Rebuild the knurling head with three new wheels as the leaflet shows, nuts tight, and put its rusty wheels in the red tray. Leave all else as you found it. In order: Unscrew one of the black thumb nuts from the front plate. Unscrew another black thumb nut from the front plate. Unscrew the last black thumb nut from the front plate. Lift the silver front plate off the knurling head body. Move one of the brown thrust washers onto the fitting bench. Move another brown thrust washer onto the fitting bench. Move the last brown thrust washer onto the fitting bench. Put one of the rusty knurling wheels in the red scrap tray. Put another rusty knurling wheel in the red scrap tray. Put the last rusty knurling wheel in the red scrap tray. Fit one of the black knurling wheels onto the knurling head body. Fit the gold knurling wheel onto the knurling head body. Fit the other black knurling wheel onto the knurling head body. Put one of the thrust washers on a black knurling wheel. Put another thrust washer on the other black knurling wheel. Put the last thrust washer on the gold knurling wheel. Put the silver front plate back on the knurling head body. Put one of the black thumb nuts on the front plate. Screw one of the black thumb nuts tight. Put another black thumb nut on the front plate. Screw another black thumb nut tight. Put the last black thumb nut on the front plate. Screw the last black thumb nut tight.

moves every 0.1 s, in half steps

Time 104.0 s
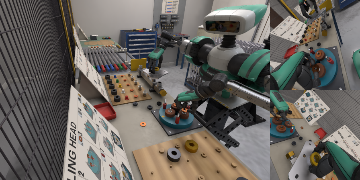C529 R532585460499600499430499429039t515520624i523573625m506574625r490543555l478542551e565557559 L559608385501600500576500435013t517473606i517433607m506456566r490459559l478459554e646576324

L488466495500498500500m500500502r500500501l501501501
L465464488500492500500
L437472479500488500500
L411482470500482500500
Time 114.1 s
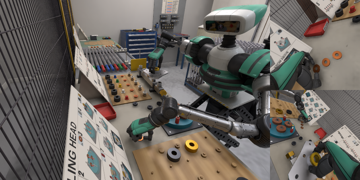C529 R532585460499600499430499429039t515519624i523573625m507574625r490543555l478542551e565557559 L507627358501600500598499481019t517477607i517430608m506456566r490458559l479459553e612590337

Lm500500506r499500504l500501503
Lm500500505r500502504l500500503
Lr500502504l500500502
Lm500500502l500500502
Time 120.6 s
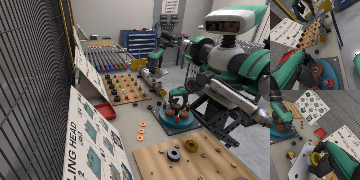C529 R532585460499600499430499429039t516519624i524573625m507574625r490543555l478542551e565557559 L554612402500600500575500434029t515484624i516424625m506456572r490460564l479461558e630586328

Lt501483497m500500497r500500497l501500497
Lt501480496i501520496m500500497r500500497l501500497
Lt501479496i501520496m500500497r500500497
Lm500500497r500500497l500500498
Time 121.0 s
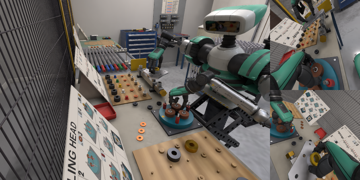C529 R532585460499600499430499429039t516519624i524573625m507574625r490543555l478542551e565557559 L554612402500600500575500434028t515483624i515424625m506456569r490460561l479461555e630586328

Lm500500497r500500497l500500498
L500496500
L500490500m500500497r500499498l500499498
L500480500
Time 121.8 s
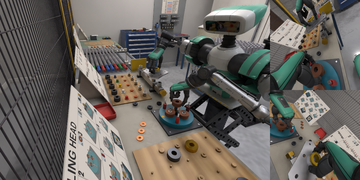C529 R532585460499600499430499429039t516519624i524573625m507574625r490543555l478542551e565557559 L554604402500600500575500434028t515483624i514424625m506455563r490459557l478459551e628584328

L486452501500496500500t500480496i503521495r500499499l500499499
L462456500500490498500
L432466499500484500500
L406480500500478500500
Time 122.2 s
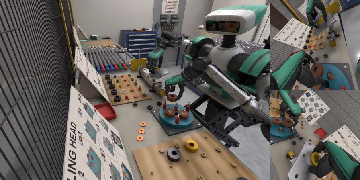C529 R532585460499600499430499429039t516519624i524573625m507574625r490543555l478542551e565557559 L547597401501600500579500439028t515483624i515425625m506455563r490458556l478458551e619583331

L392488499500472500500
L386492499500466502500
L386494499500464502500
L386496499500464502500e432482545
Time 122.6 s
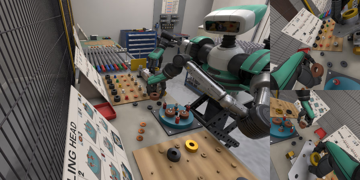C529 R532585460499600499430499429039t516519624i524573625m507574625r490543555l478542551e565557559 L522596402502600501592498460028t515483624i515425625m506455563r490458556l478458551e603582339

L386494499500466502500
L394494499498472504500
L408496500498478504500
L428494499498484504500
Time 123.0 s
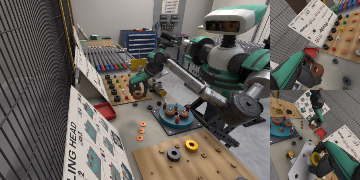C529 R532585460499600499430499429039t516519624i524573625m507574625r490543555l478542551e565556559 L502596402502600500597498477028t515483624i515425625m506455563r490458556l478458551e591578349

L448494498500488502500
L468496497
hold
hold
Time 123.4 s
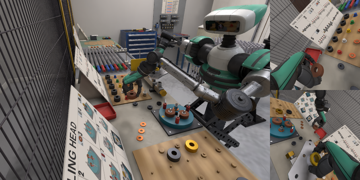C529 R532585460499600499430499429039t516519624i524573625m507574625r490543555l478542551e565556559 L496596402501600500598499481028t515483624i515425625m506455563r490458556l478458551e587576354

hold
L502498500500500502500
hold
L502496498
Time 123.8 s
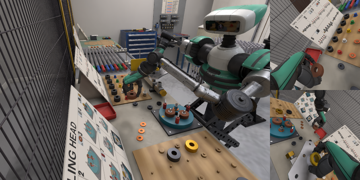C529 R532585460499600499430499429039t516519624i524573625m507574625r490543555l478542551e565556559 L496596402501600500598499481028t515483624i515425625m506455563r490458556l478458551e587577354

L504496494 B500499499
L506496490500498500500 B501497498
L509498488 B501496497
L511498485500498500500 B502495496
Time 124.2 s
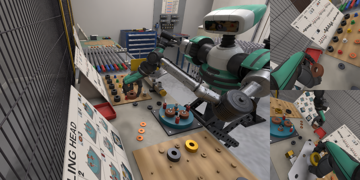C529 R532585461499600499429499429039t516519624i524573625m507574625r490543555l478542551e565556560 L496596401500600500598500481028t515483624i515425625m506455563r490458556l478458551e587577354

L513498479500498500500 B502494494
Rt502532490i497482495m499484494 L517496473500496500500 B503492493
L519498469 B503491492
L522496465500496500500 B503489492
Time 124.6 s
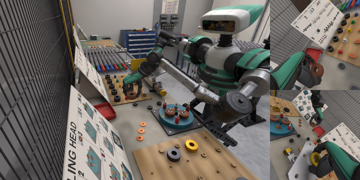C529 R530585466499600499428499431039t516519624i523573625m506574625r490543555l478542551e565556564 L496596401500600500598500481028t515483624i515425625m506455563r490458556l478458551e587578353

Rt503533489m500483494 L522496463 B503488491
Rt503534489i498481495 L526498459500496500500 B503487490
L528498457500496500500e530498467 B504487488
L528498453500494500500 B504486488
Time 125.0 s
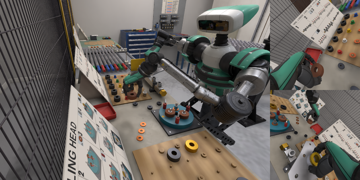C529 R527585474499600499426499433039t516519624i523573625m506574625r490543555l478542551e565557570 L497596401500600500598500481028t515483624i515425625m506455563r490458556l478458551e587579353

L530496449500494500500 B505485488
L532496446500494498500 B505484487
L534496446498496498500 B505484486
L534498446498496498500 B505483486
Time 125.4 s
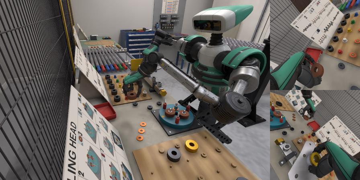C529 R524585483499600499423499436039t516519624i523573625m506574625r490543555l478542551e566557578 L496596401501600500598499481028t515483624i515425625m506455563r490458556l478458551e586579353

L535498442500494500500 B505483486
L535498442500494500500 B505483485
L533498442500494500500 B505483485
L535496442500494500500 B505482486
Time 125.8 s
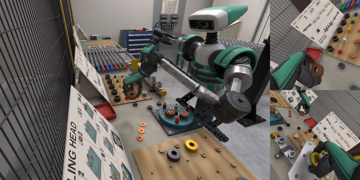C529 R522585493499600499421499438039t516519624i523573625m506574625r490543555l478542551e567557587 L497596401500600500598500481028t515483624i515425625m506455563r490458556l478458551e587579355

L535498442500494500500 B505482486
Rt502534489 L535498444500494498500 B505482485
L533496444500494498500 B505483485
L531498444500494498500e553484474 B505484486
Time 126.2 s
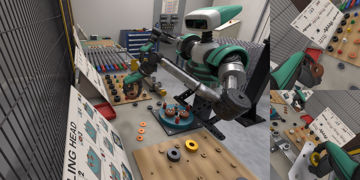C529 R519585505499600499419499442039t516519624i523573625m506574625r490543555l478542551e568557596 L496596401501600500598499482028t515483624i515425625m506455563r490458556l478458551e589578357

L532498446500494500500 B505484487
L532498446 B505484488
L530498453500496500500 B504485488
L528496455500496500500 B504486488
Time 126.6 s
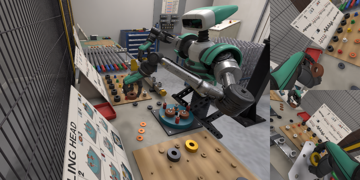C529 R517585515499600499417499445039t516519624i523573625m506574625r490543555l478542551e569557604 L496596401500600500598500481028t515483624i515425625m506455563r490458556l478458551e592575360

L526498457500494498500 B504487489
L524496459 B504488490
L522498465500496500500 B503490491
L520498467 B503490492
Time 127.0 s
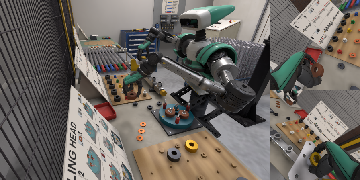C529 R516585522499600499415499447039t516519624i523573625m506574625r490543555l478542551e571557610 L496596401501600500598499482028t515483624i515425625m506455563r490458556l478458551e594572362

L519498471500498500500 B503491493
L515496475500498500500 B502493494
L511496481500498500500 B502495495
L509498484500498500500 B501495496
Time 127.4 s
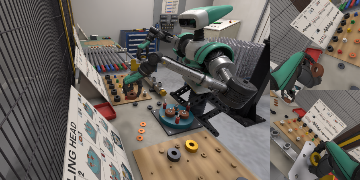C529 R515585526499600499414499449039t516519624i523573625m506574625r490543555l478542551e572557614 L496595401500600500598500481028t515483624i515425625m506455563r490458556l478458551e596569364

L508498490
L504498496 B500498498
Rt501534489i498482495
hold
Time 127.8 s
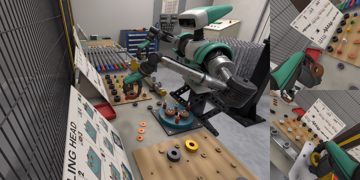C529 R515585528499600500414499449039t515519624i523573625m506574625r490543555l478542551e572557615 L496596401500600500598500481028t515483624i515425625m506455563r490458556l478458551e596568365

hold
hold
hold
L478496499
L452496496500498500500
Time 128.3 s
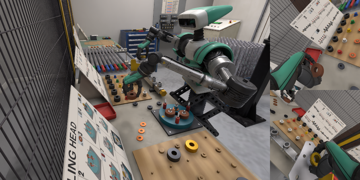C529 R515585527499600500414499449039t514519624i523573625m506574625r490543555l478542551e572557615 L496596401501600500598499481028t515483624i515425625m506455563r490458556l478458551e594569365

L422498494500494500500
L403498490500490502500
L391496491500488502500
L387496491498488502500
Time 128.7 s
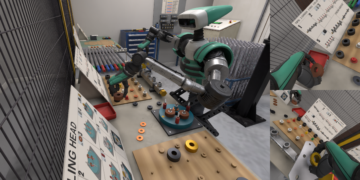C529 R515585527499600500414499449039t514519624i523573625m506574625r490543555l478542551e572557615 L477596399501600501599499487028t515483624i515425625m506455563r490458556l478458551e577576372

L383494491498486502500
L381496492498484502500
L383506489498484504500e409476572
L389522491498486504500
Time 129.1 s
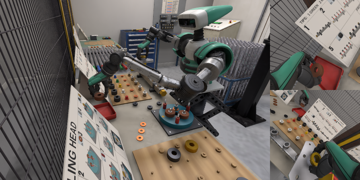C529 R515585527499600500414499449039t514519624i523573625m506574625r490543555l478542551e572556615 L457597398502600501600498495028t515483624i515425625m506455563r490458556l478458551e557575387

Rt504534489 L411550490498486504500
L438576495500488504500
L466588496498492502500
L484578497498494502500
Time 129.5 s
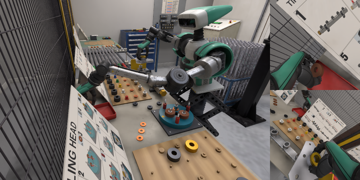C529 R515585527499600500414499449039t515519624i523573625m506574625r490543555l478542551e572556615 L440611397502600500600498503028t515483624i515425625m506455563r490458556l478458551e547574399

L496558498
L500542498t501484498i502515497r500499500
L502520498t500495499i500505499
L502506500t500501500i500499500r500501500
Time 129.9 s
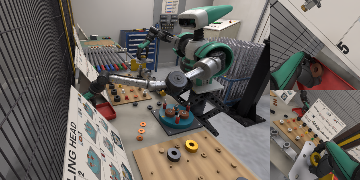C529 R515585527499600500414499449039t515519624i523573625m506574625r490543555l478542551e572556615 L440621397501600500600499505029t514484624i515424625m506455563r490457556l478458551e548578400

L500496500500500502500t500501500i500499500r500501500
Lt500502500i500499500
L502498500t500502500i500498500
Lt500504500i500495500m500500502r500500501l500501501
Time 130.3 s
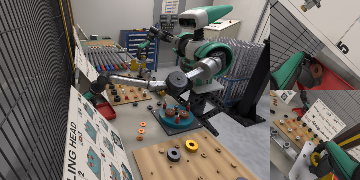C529 R515585527499600500414499449039t515519624i523573625m506574625r490543555l478542551e572556615 L440621397500600500600500505033t514487624i515422625m506455563r490458556l478458550e548578399

Li500495500m500501506r500502503l501503503
Lt501502500r500501506l500501504
Lm500500506r500501504l500501503
Lm500500506r500500503l501501505
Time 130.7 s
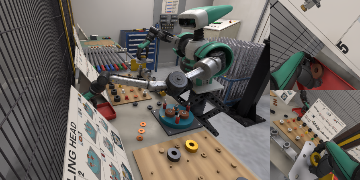C529 R515585527499600500414499449039t515519624i523573625m506574625r490543555l478542551e572556615 L440621397500600500600500505037t515489624i515418625m506456569r490460561l478460554e548579399

Lr500500502l501501504
Lr500500502l501500504
Lm500500501r500500502
Lr500500502l500500501
Lr500500502
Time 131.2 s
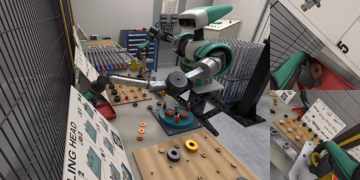C529 R515585527499600500414499449039t515519624i523573625m506574625r490543555l478542551e572556615 L440621397500600500600500505038t515490624i515418625m506456574r490460565l479461559e548579399

hold
hold
hold
L502496500
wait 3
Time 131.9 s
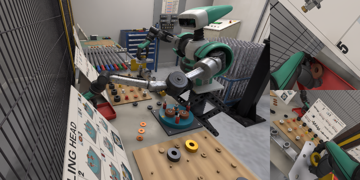C529 R515585527499600500414499449039t515519624i523573625m506574625r490543555l478542551e572556615 L440620397500600500600500505038t515490624i515418625m506456574r490460566l479461559e548578399

L500480500t500501500i500498500
L502456500
L508426500500504500500
L522414497500510500500
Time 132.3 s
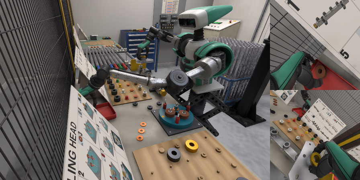C529 R515585527499600500414499449039t515519624i523573625m506574625r490543555l478542551e572556615 L440611397500600500600500503039t515490624i515416625m506456574r490460566l479461559e548576398

L550414498500516500500e532482450
L580430494500518500500
L604458491500520498500
L618482492500524498500
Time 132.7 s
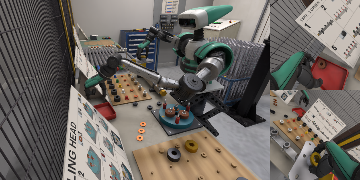C529 R515585527499600499414499449039t515519624i523573625m506574625r490543555l478542551e572556615 L456598396499600499600501491039t515490624i515416625m506456574r490460566l479461559e558575386

L624498494500526498500
L624502494502526498500
L624504494502528496500e611484439
L624502492502530496500e614470447
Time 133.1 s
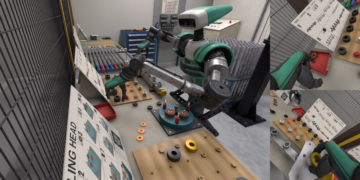C529 R515585527499600499414499449039t515519624i523573625m506574625r490543555l478542551e572557615 L477598394499600499597501475039t515490624i515416625m506456574r490460566l479461559e579576371

L624502490502530496500
L624502492502528496500
L624502494502528496500
L624502494502528498500
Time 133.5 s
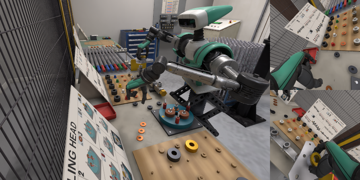C529 R515585527499600499414499449039t515519624i523573625m506574625r490543555l478542551e572557615 L505598392500600499589500455039t515490624i515416625m506456574r490460566l479461559e604564364

L624502494502526498500
L624502492502524498500e616402531
L622502492504522498500
L618504490504520498500
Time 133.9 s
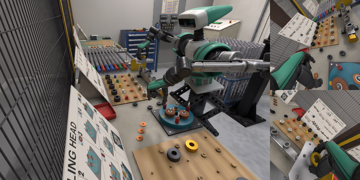C529 R515585528499600499414499449039t515519624i523573625m506574625r490543555l478542551e572557615 L529598391500600499581500441039t515490624i515416625m506456574r490460566l479461559e628544369

L604512493502516498500
L584522494502512498500
L552530496502508498500
L524532497
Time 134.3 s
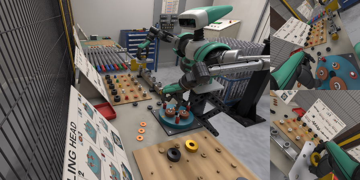C529 R515585528499600499414499449039t515519624i523573625m506574625r490543555l478542551e572557615 L543602389500600500576500435039t515490624i515416625m506456574r490460566l479461559e642540376

L506522500
hold
L502500500
hold
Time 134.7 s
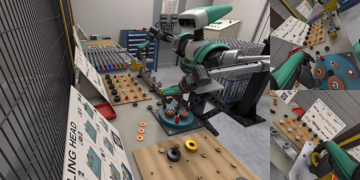C529 R515585527499600500414499449039t515519624i523573625m506574625r490543555l478542551e572557615 L544604389501600500576499435039t515490624i515416625m506456574r490460566l479461559e642540376

hold
L502516496
L504532492
L504536494
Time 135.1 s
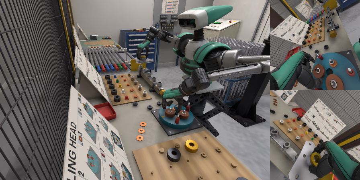C529 R515585527499600500414499449039t515519624i523573625m506574625r490543555l478542551e572557615 L544608388501600500576499435039t515490624i515416625m506456574r490460566l479461559e642540376

L504530496
L502518500
hold
hold
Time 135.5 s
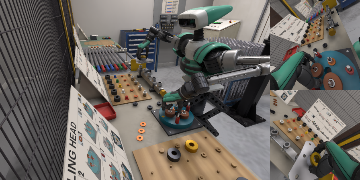C529 R515585527499600500414499449039t515519624i523573625m506574625r490543555l478542551e572557615 L544612388501600500576499435039t515490624i515416625m506456574r490460566l479461559e641541375

Lt500497500i500503500
Lt500491500i500509500
Lt500497500i500505500
Lt500494500i501506500m500500499
Lt500489499i501512499m500500497r500500497l500500498
